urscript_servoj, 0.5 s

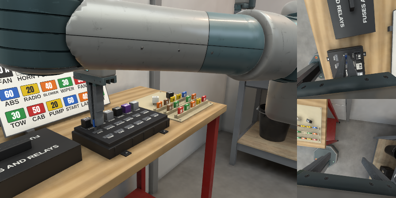R joints -4 119 24 116 -56 93 -146, 412 -440 1155, 0 0 -100, 0 -100 0, 128. L joints 103 67 -100 120 -85 89 -36, 498 376 939, 0 0 -100, 100 3 0, 7. Torso joints 649. Base. Camera -34 766 1212, 62 -72 -31, -76 -65 1
servoj([-0.0783, 2.0790, 0.4261, 2.0263, -0.9720, 1.6157, -2.5404]) # right
rq_move(0) # right
servoj([1.7986, 1.1704, -1.7531, 2.0879, -1.4811, 1.5530, -0.6368]) # left
rq_move(241) # left
set_torso([0.649])
set_base([0.000, 0.000, 0.0000])

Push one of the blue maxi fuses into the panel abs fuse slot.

servoj([-0.0812, 2.0805, 0.4267, 2.0245, -0.9718, 1.6145, -2.5415]) # right
servoj([1.7576, 1.1716, -1.7660, 2.0886, -1.5193, 1.5172, -0.6370]) # left
rq_move(254) # left
set_base([0.000, 0.000, 0.0003])
